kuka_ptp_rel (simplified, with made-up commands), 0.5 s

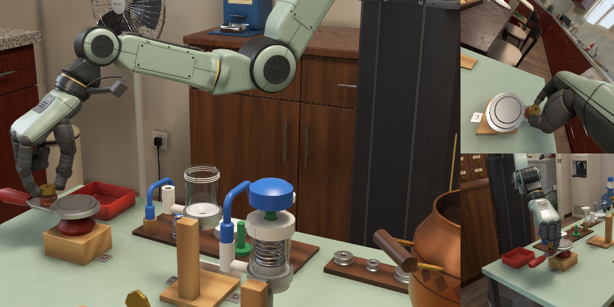R joints 20 28 79 9 -71 -14, 733 -188 118, 0 0 -100, 99 -11 0, 13, tips 19 35 148, 21 80 150, 8 53 84, -14 49 76. Torso joints 650. Camera 1268 853 563, -65 -69 -33, -73 69 0

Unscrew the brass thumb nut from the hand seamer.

PTP_REL {A1 -0.01, A2 0.02, A3 -0.05, A4 0.00, A5 0.02, A6 0.00}
GRIP(0.0)
SET_thumb({thumb_x -4.0, thumb_y 14.5, thumb_z -3.4})
SET_index({index_x 3.7, index_y -14.8, index_z -4.0})
